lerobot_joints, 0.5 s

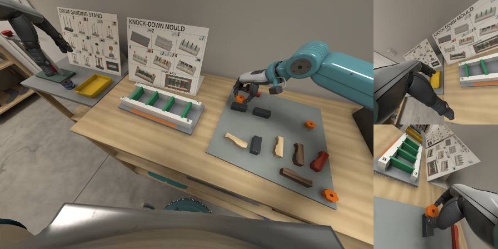R joints 90 52 -80 102 78 -56 10, 563 -191 931, 0 0 -100, 76 65 0, 18, tips 15 24 124, 15 69 125, 6 45 63. L joints 79 62 -25 119 67 -115 49, 466 365 1122, 0 0 -100, -97 -25 0, 96, tips 15 12 123, 21 -106 124, 4 -106 125. Torso joints 249. Base. Camera 164 5 1291, 57 4 -82, 7 -100 0
{"right_j1.pos": 90.0, "right_j2.pos": 52.1, "right_j3.pos": -80.2, "right_j4.pos": 101.7, "right_j5.pos": 78.2, "right_j6.pos": -56.3, "right_j7.pos": 9.6, "right_grip.pos": 19, "right_thumb_x.pos": 15.1, "right_thumb_y.pos": 23.9, "right_thumb_z.pos": 124.5, "right_index_x.pos": 15.1, "right_index_y.pos": 69.3, "right_index_z.pos": 125.4, "right_middle_x.pos": 6.1, "right_middle_y.pos": 45.0, "right_middle_z.pos": 62.8, "left_j1.pos": 79.1, "left_j2.pos": 62.3, "left_j3.pos": -25.4, "left_j4.pos": 119.0, "left_j5.pos": 66.7, "left_j6.pos": -115.1, "left_j7.pos": 48.7, "left_grip.pos": 100, "left_thumb_x.pos": 15.2, "left_thumb_y.pos": 12.0, "left_thumb_z.pos": 123.1, "left_index_x.pos": 21.2, "left_index_y.pos": -105.7, "left_index_z.pos": 124.2, "left_middle_x.pos": 4.1, "left_middle_y.pos": -106.2, "left_middle_z.pos": 125.3, "t1.pos": 248.7, "forward.pos": 0.0, "left.pos": 0.0, "turn_left.pos": 0.0}

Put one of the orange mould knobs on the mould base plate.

{"right_j1.pos": 91.6, "right_j2.pos": 32.2, "right_j3.pos": -81.9, "right_j4.pos": 95.6, "right_j5.pos": 68.8, "right_j6.pos": -59.8, "right_j7.pos": 24.0, "right_grip.pos": 3, "right_thumb_x.pos": 16.2, "right_thumb_y.pos": 36.6, "right_thumb_z.pos": 121.3, "right_index_x.pos": 17.2, "right_index_y.pos": 57.2, "right_index_z.pos": 122.2, "right_middle_x.pos": 6.1, "right_middle_y.pos": 44.8, "right_middle_z.pos": 63.4, "left_j1.pos": 79.2, "left_j2.pos": 62.3, "left_j3.pos": -25.3, "left_j4.pos": 119.0, "left_j5.pos": 66.7, "left_j6.pos": -115.2, "left_j7.pos": 48.7, "left_grip.pos": 100, "left_thumb_x.pos": 15.1, "left_thumb_y.pos": 12.0, "left_thumb_z.pos": 123.1, "left_index_x.pos": 21.2, "left_index_y.pos": -105.7, "left_index_z.pos": 124.2, "left_middle_x.pos": 4.1, "left_middle_y.pos": -106.2, "left_middle_z.pos": 125.3, "t1.pos": 248.0, "forward.pos": 0.0, "left.pos": 0.1, "turn_left.pos": 0.0}
